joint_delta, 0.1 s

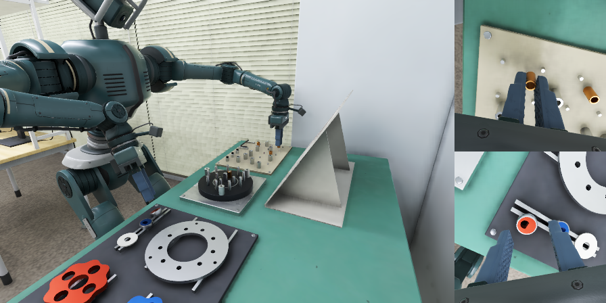R joints 91 59 -116 142 -136 75 48, 355 -202 61, 43 -1 -90, 63 -71 31, 42. L joints 81 56 -94 78 -93 78 23, 514 381 34, 0 0 -100, 0 -100 0, 12. Torso joints 372. Base. Camera 780 -574 363, -44 82 -35, 89 46 -3

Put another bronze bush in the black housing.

L536503514532508550527488 B500500500
